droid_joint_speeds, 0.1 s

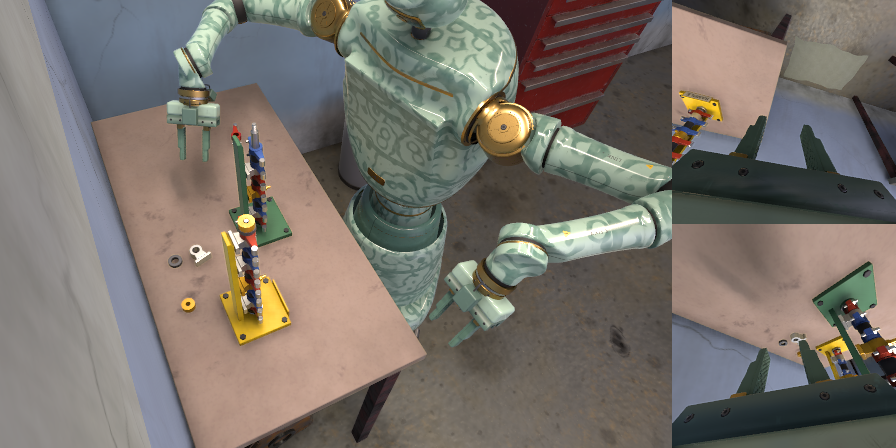R joints 47 73 -38 122 100 -72 14, 496 -285 150, 38 40 -83, -72 69 0, 41. L joints 62 107 -53 136 103 -65 42, 405 400 206, 42 -9 -90, 21 98 0, 48. Torso joints 225. Base. Camera 869 511 1018, -46 -40 -80, -74 67 8

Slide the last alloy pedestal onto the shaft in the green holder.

[0.21, -0.71, -0.13, -0.62, 0.21, -0.23, -0.85, 0.62, 0.00, 0.01, 0.00, 0.01, 0.00, 0.01, 0.00, 0.56, 0.000, 0.000, 0.000, 0.00]
